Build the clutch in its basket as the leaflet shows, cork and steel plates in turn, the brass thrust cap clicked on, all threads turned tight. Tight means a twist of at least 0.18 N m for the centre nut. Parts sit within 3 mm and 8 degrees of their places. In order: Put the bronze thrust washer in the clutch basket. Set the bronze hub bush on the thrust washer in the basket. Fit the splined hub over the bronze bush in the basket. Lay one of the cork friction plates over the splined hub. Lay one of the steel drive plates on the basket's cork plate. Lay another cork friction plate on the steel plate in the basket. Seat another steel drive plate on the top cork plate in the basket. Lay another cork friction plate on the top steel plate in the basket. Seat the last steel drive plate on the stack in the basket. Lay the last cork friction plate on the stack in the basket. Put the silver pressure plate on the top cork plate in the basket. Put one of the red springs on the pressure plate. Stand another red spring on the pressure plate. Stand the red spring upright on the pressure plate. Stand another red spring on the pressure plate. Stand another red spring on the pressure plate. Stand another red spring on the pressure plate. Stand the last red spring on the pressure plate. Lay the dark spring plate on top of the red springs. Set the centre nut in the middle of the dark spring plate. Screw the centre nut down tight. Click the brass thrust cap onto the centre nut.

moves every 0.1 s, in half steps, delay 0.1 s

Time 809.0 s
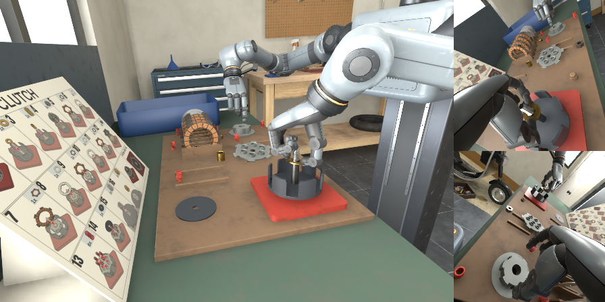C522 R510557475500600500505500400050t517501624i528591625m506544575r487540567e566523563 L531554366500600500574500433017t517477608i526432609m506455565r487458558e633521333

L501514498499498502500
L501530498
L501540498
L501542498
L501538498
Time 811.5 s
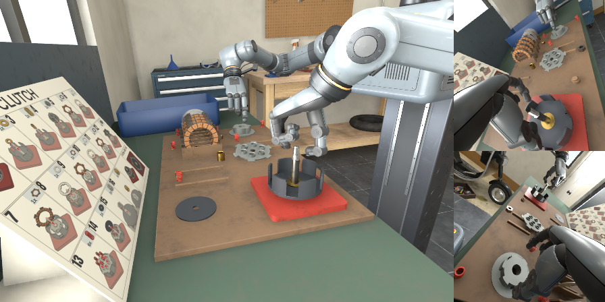C522 R510557475500600500505500400050t517501624i528591625m506544575r487540567e566523563 L531546366499600500575501434024t517482608i526427609m506456567r487458560e633517332

L500468500t500499500m500500504r500501504
Lm500500503
Lr500500501
Lr500500501
hold
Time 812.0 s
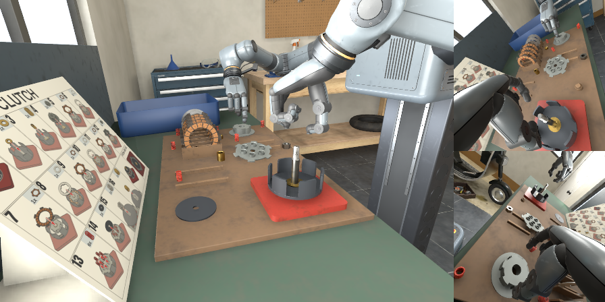C522 R510557475500600500505500400050t517501624i528591625m506544575r487540567e566523563 L531538366499600500575501434023t517481608i526427609m506456575r487460566e632515332

Li500499502m500500501
Lt500505507i500492509m500499511
Lt499516514i501480515m500486533
Lt499527513i502474512m500456546
Lt500525507i502479505m500442537
Li501490500m500456516
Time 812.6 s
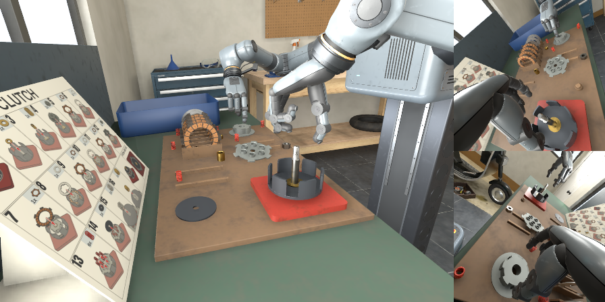C522 R510557475500600500505500400050t517501624i528591625m506544575r487540567e566523563 L531538366499600500575501434068t516501623i528402625m506431618r487460567e632515332

L500498500i501495498m500476501
Lt500503499i500497499m500490499
hold
Lm500497500
hold
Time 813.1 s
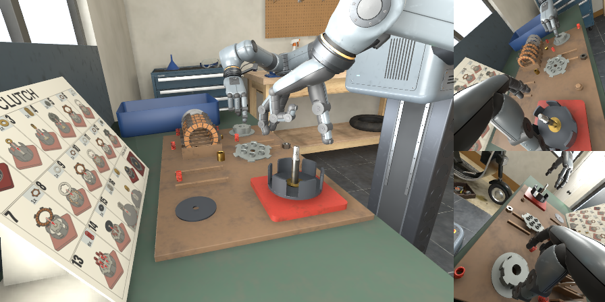C522 R510557475500600500505500400050t517501624i528591625m506544575r487540567e566523563 L531538366499600500575501434096t517513622i529394623m506394625r487460567e632515332

L499500502t500493502i500502501m500502500
L488506516500492500500t500486502i499507501m500507500
L472514537500484500500t500483501i499511501m500512500
L454522563500474500500t500487500i499511500m500512500
L439530587500462500500t500490500i499508499m500512500
L429534600500456500500t500488500i499508499m500512500
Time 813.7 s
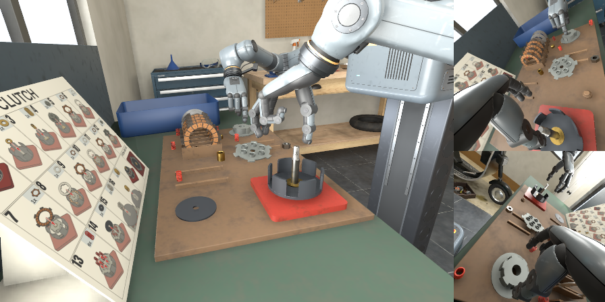C522 R510557475500600500505500400050t517501624i528591625m506544575r487540567e566523563 L525541373500600500582500443074t517496624i528406626m506405625r487460567e626517334

L427534603500456503500t500485500i499511500m500512500
L425534602500456503500t500488500i499512500m500512500
L427534600500456503500t500497500i499512500m500512500
L429534600499456502500t500499500i499510500m500505500
L432534596499458502500t500499500i500505500m500505500
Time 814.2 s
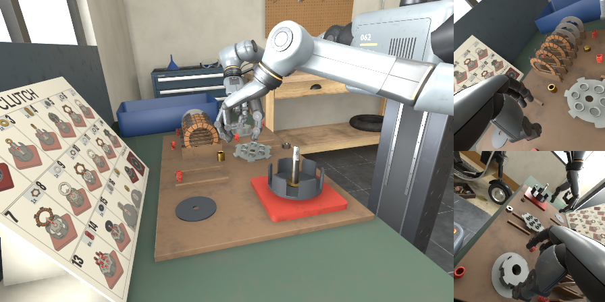C522 R510557475500600500505500400050t517501624i528591625m506544575r487540567e566523563 L505550399501600500598499480042t517480624i526421625m506423625r487460567e603524347

L446528577500466503500t500498500i500503500
L463518552500478503500t500495499i500503499m500504499
L481510525499488502500t500499500i500501500m500501500
hold
Lt500501500
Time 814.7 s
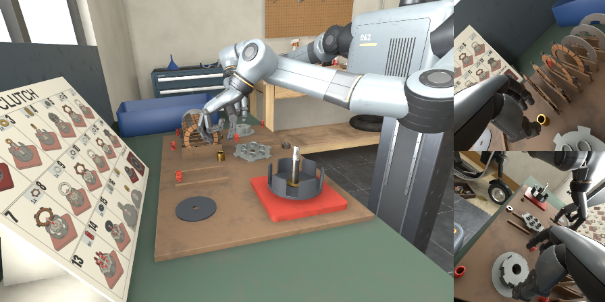C522 R510557475500600500505500400050t517501624i528591625m506544575r487540567e566523563 L493557417501600500600499505033t517478623i526429624m506429624r487460567e589526364

hold
L500500500
L500512500502500501500
L502528501
L502540501
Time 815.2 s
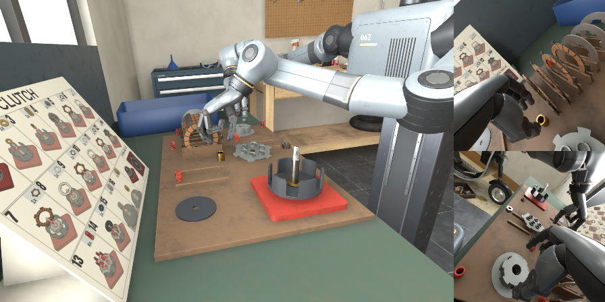C522 R510557475500600500505500400050t517501624i528591625m506544575r487540567e566523563 L493558417500600500600500506034t517479623i526428625m506428625r487460567e589527364

L500540500e506510499
L500534500
L501526498
L503518500
hold
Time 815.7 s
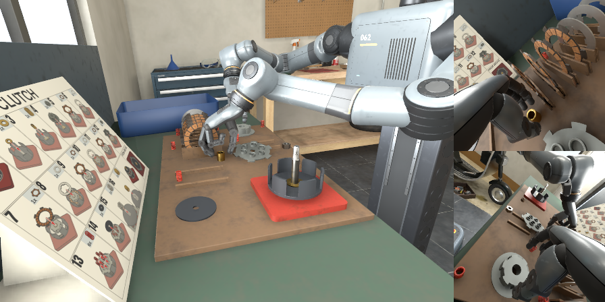C522 R510557475500600500505500400050t517501624i528591625m506544575r487540567e566523563 L493567417500600500600500506034t517479623i526428625m506428625r487460567e590530364

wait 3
Lt500499500i500502500m500502500
Lt500493500i499508500m500507500
Lt500489500i499512500m500512500
Lt500489500i499511500m500511500
Lt500492500m500506500
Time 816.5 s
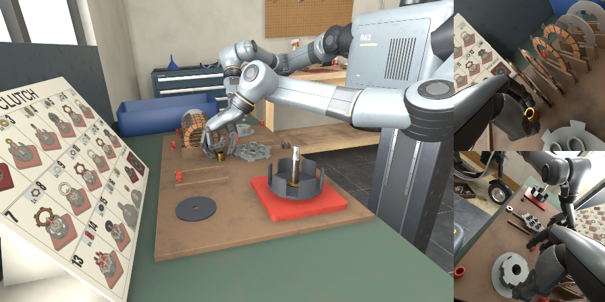C522 R510557475500600500505500400050t517501624i528591625m506544575r487540567e566523563 L493568417500600500600500506022t517473623i525435625m506434625r487460567e591531364

Lt500500499i500502499m500501499
L500500500t501495498i500504498m500503498r500500499
Lt501490496i500506497m500505497r500500497
L500498500i500505498
L500478500t501493498i500503499m500503499r500500497
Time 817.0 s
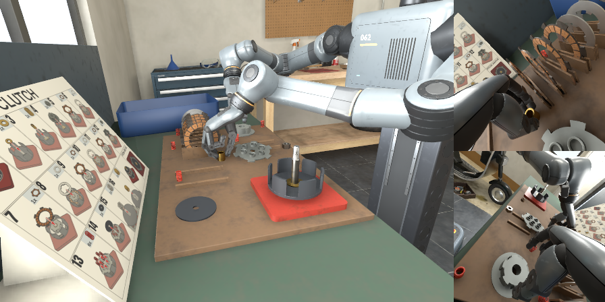C522 R510557475500600500505500400050t517501624i528591625m506544575r487540567e566523563 L493568417500600500600500506015t517470623i525439624m506439624r487460565e591531365

L502454497r500500497
L522442471500506500500i500504499r500500497
L548442441501516498500r500500497
L564446416501522498500t501492498m500504498r500500497
L571452406500524500500t501490498i500505499e577478415
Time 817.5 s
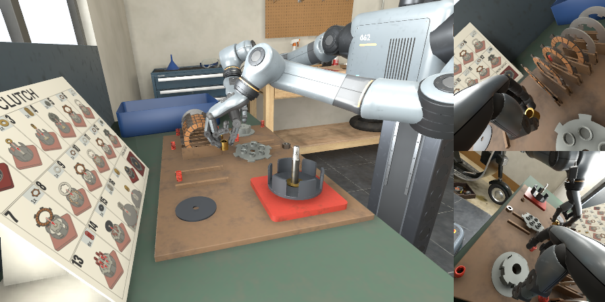C522 R509558476500600500505500400050t517501624i528591625m506544575r487540567e566523563 L497557411500600500600500501015t517470623i525439624m506439624r487460561e594528358

L573458407500524500500t501489497i500506498m500505497r500499498
L573458407500524497500m500505498
L573458407500524497500t501489497i499507498m500506498r500499499
L573458407500524497500r500499499
L572458409501524498500
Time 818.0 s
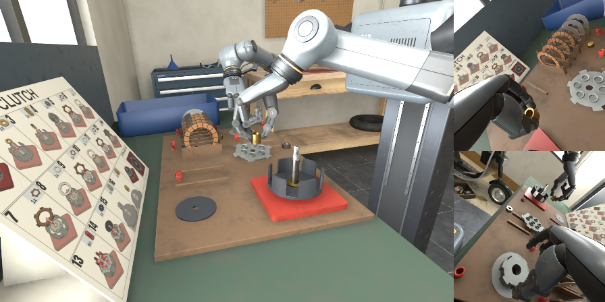C522 R510558475500600500505500400050t517501624i528591625m506544575r487540567e566523563 L517545386499600501598501479014t517469623i525439624m506439624r487459558e617521338

L567460412501522498500
L550480435498516499500
L530500460498510499500
L513508482500506497500t501490497i500506498m500505498r500499499
Lt501493499i500504499m500504499
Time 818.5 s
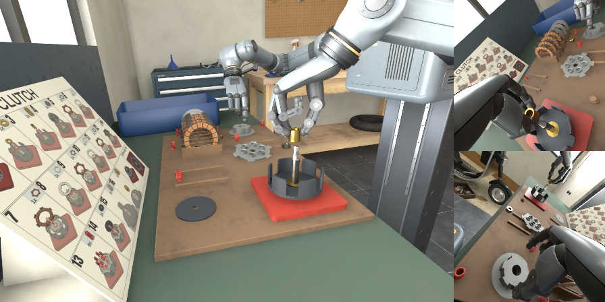C522 R510557475500600500505500400050t517501624i528591625m506544575r487540567e566523563 L532538368499600500593501463014t517470623i525439625m506439624r487458557e636514331

hold
Lt501492498
hold
L500508500
L500518500
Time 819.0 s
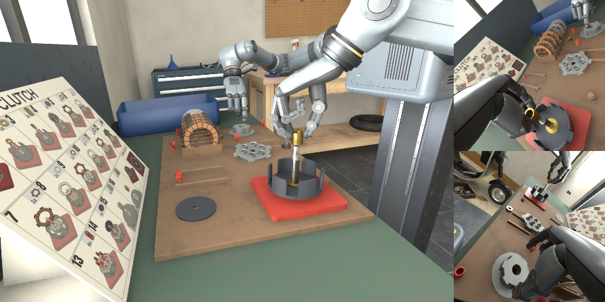C522 R510557475500600500505500400050t517501624i528591625m506544575r487540567e566523563 L532538367500600501593500462014t517470623i525439625m506439625r486457556e637514331

L502526501
L502528501
L500524500
L500516500
L500508500
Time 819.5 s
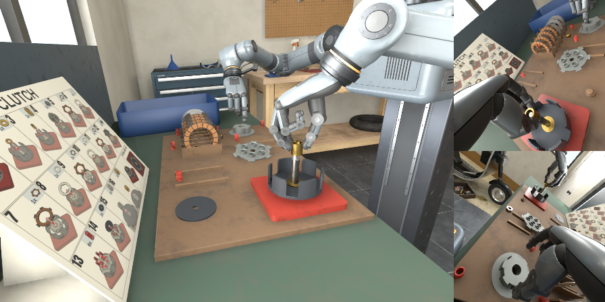C522 R510557475500600500505500400050t517501624i528591625m506544575r487540567e566523563 L532544367500600501593500462014t517470623i525439625m506439625r486457556e638517331

hold
L500500500
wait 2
L500502500
L500506500
L500508500500500503500
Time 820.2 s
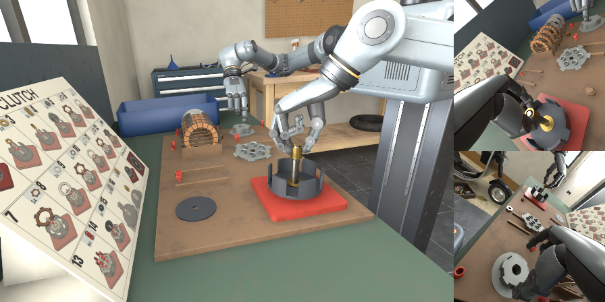C522 R510557475500600500505500400050t517501624i528591625m506544575r487540567e566523563 L532546367500600500593500462014t517470623i525439625m506439625r486457556e638517332

L500508500
L500508500
L502508501
L500506500
hold
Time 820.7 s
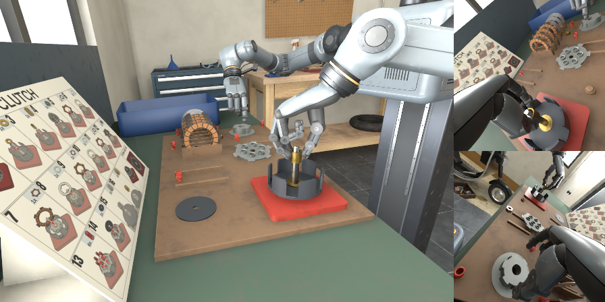C522 R510557475500600500505500400050t517501624i528591625m506544575r487540567e566523563 L532548367499600501593501462014t517470623i525439625m506439625r486457556e639518332

hold
hold
L503514500498500499500
L503530500
L500540500
L501542498t501491498i500505499m500505498
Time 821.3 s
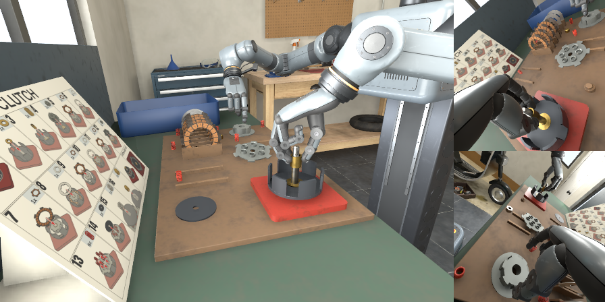C522 R510557475500600500505500400050t517501624i528591625m506544575r487540567e566523563 L532551367499600500593501462014t517470623i525439625m506439625r486457556e639519332

L503536500i500506498
L500528500
L500516500t501490497m500506497
Lt501488497i500506498
Lt501492498i500504499m500504498
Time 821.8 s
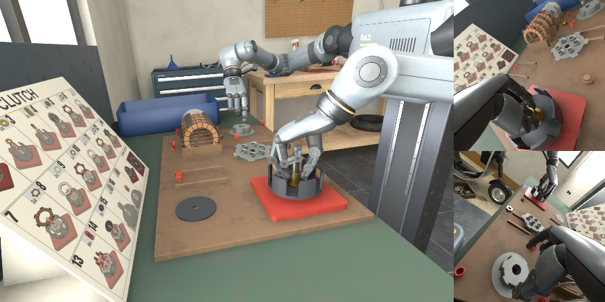C522 R510557475500600500505500400050t517501624i528591625m506544575r487540567e566523563 L532560367499600500593501462014t517470623i525439625m506439624r486457556e640523333

hold
R500502500
R499516502
R499530502
R499534502498500499500
R499534502
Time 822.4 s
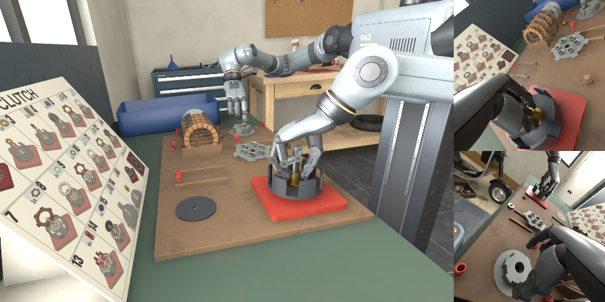C522 R510562476500600500505500400050t517501624i528591625m506544575r487540567e566524563 L532560367499600500593501462014t517470623i525439625m506439624r486457556e640523333

R500530500
R500524500
hold
R500504500
hold
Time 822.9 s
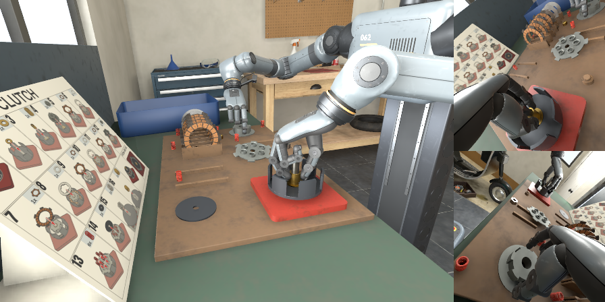C522 R509568476501600499505499400050t517501624i528591625m506544575r487540567e568527562 L532560367499600500593501462014t517470623i525439625m506439624r486457556e640523333

hold
Rt500501500i500499500 Lt500494499i500504499m500503499
Rt500507500i499494500 Lt500498500i500501500m500501500
Rt500510500i499490500 Lt500501500i500499500m500499500
Rt500510500i499490500 Lt500501500i500499500m500499500
Rt500509500i499491500 Lt500502500i500498500m500498500
Rt500501500i500499500m500500499r500500499 Lt500502500i500497500m500497500
Rt500508499i499492499m500500497r500500497 Lt500504500i500496500m500496500
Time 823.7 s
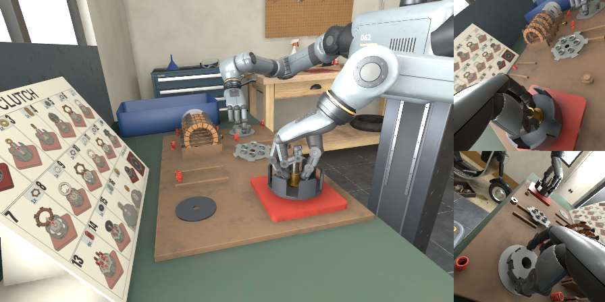C522 R509568476501600499505499400035t517511624i527581625m506544575r487540567e568527562 L532560367499600500593501462018t517471624i525437625m506437625r486457556e640523333

Rt501516498i499484497 Lt500502500i500495500m500496500r500501502
Rt501519497i498481496m500500497r500500497 Li500497500r500501505
Rt502522497i498478496m500500497r500500497 Lr500501505
R500494500m500500497r500500497 L500496500r500501505
R501472498t503522497m500500497r500500497 L500476500r500501505
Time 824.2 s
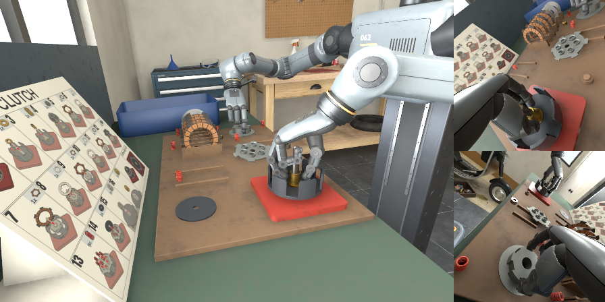C522 R509568476501600499505499400032t515512623i526579625m506544571r487540563e568527562 L532560367499600500593500462026t516474624i525432625m506432625r487458560e640523333

R502446494m500500497r500500497 L500450500r500501505
R505420476502496501500 L502430501
R510400457502492501500t504522497m500500497r500501497 L502418497e489462492
R513398437501490498500 L505416484498502499500
R515408421501488498500t505522497m500500497 L511424463500504497500
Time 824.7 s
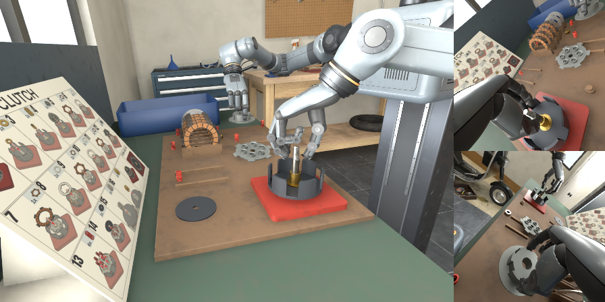C522 R510552471500600500508500400032t515512624i526579625m506544567r487541559e562523560 L532546367499600500593501462026t516474624i525432625m506432625r487460566e639517331

R518430403500486500500m500501498r500501499 L520450430501510498500
R521452390500484500500 L530474397500514500500
R524476380500482500500 L537486382500516500500
R524490375500482500500 L537486382501516498500
R523498377499482502500 L533486387501514498500
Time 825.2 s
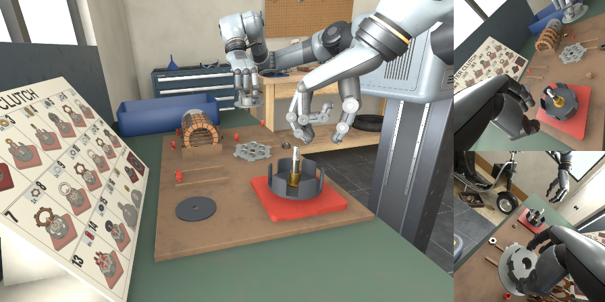C522 R516536444501600501522501402033t516512624i526579625m506545564r487542557e543520541 L539533346499600499589500454026t516474624i525432625m506432625r487460566e645509330

R523498377499482502500 L530486397501514498500
R523498377497482500500 L525490421498510499500
R523498377497482500500 L517492448498506499500
R523500377497482500500 L509496474498504499500
R523498377496482499500 L502498494
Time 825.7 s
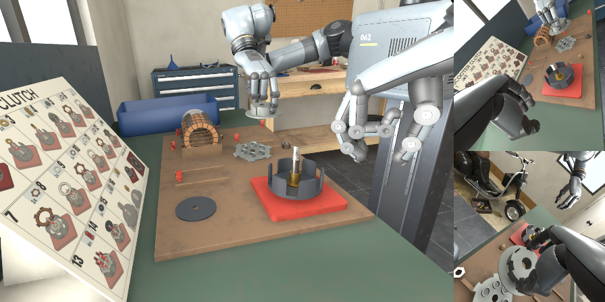C522 R523535411500600502538502408033t516512624i526579625m506545564r487542557e532520511 L546531322500600500583500444026t516474624i525432625m506432625r487460566e647507329

R523498377496482499500
R523498377497484500500
R522498379497486500500
R520500387496486499500
R515510421494490501500
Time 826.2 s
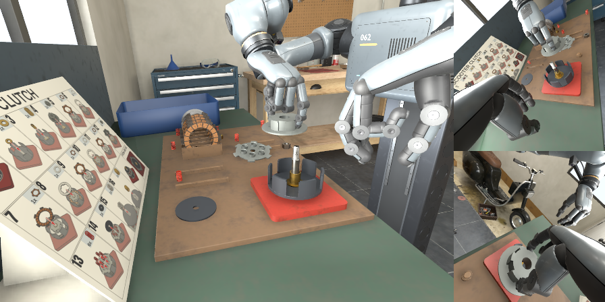C522 R530535378501600502553501415033t516512624i526579625m506545564r487542557e533514479 L547531322500600500583500444026t516474624i525432625m506432625r487460566e646507329

R507518458
R500514487497500500500
R498504499
hold
hold
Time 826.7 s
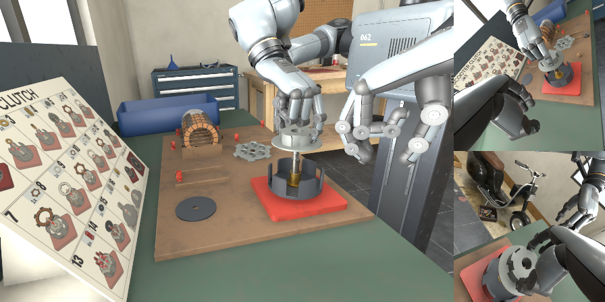C522 R532538366501600501557500418033t516512624i526579625m506545564r487542557e538511468 L547530322500600500583500444026t516474624i525432625m506432625r487460566e646507329

R500508500500504500500
R500520500498506499500
R502532501
R500540500t505523497m500500499r500501499
R500544500
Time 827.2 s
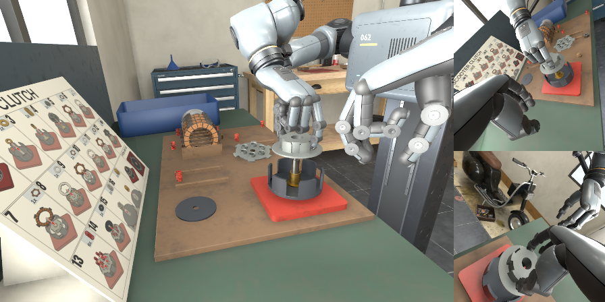C522 R532542366501600500555499416033t516512624i526579625m506545564r487542557e538514469 L547531322500600500583500444026t516474624i525432625m506432625r487460566e646507329

R500542500
R502534501e501510506
R502526501
R500514500
R500504500
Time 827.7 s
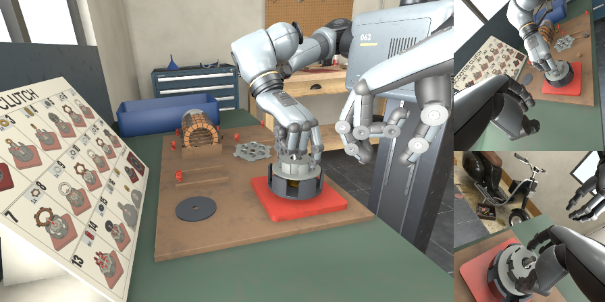C522 R532553366501600500555499416033t517512624i526579625m506545563r486543556e538518470 L547531322500600500583500444026t516474624i525432625m506432625r487460566e646507329

hold
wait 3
R502496501
hold
hold
R499498502
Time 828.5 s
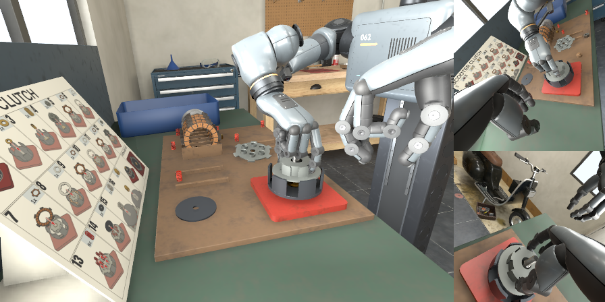C522 R532553366501600500555499416033t517512624i526579625m506545563r486543556e539519470 L547531322500600500583500444026t516474624i525432625m506432625r487460566e646507329

hold
R499498502502500501500
R500502500
R502506501502500501500
R500510503
R499510502
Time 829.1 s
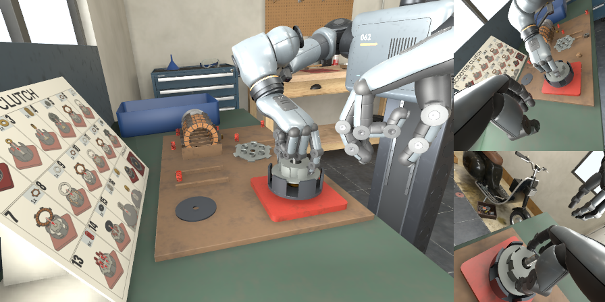C522 R532554366500600501555501416033t517512624i526579625m506545563r486543556e539519470 L547531322500600500583500444026t516474624i525432625m506432625r487460566e646507329

R500510500
R502510501t502522496
R502508501
R500508500
R500510500
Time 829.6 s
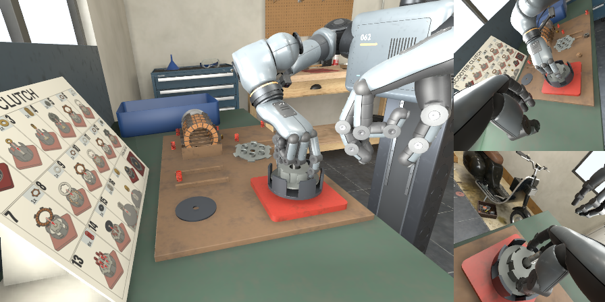C522 R532557366500600501555501416033t516513624i526579625m506545563r486543556e539520470 L547531322500600500583500444026t516474624i525432625m506432625r487460566e647507329

R500510500
R500510500
R500508500
hold
hold
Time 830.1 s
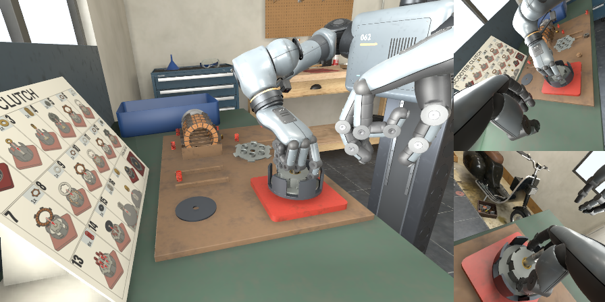C522 R532560366500600501555500416033t516513623i526579625m506545563r486543556e540521470 L547530322500600500583500444026t516474624i525432625m506432625r487460566e646507329

R499502502t502511499i499489498
Rt501500500i500499500
Rt500499500i500501500
R500502500t500498500i500501500
Rt500498500i500502500
Rt500497500i500502500
Rt501494500i501506500m500499504r500498504
Rt501495500m500498507r500497506
